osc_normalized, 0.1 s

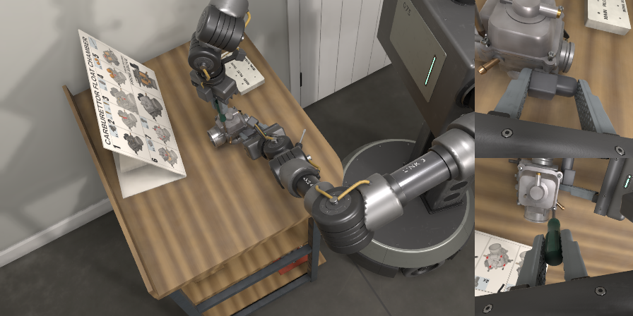R 594 -87 993, 0 0 -100, -59 81 0, 18. L 523 -86 834, 20 -79 -58, -97 -24 0, 50. Base. Camera 623 654 1989, -3 -50 -86, -96 26 -12

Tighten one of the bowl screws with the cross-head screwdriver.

[0.004, 0.000, 0.003, -0.001, -0.004, 0.264, 0.97, 0.000, 0.000, 0.000, 0.000, 0.000, 0.000, 0.26, 0.000, 0.000, 0.000]
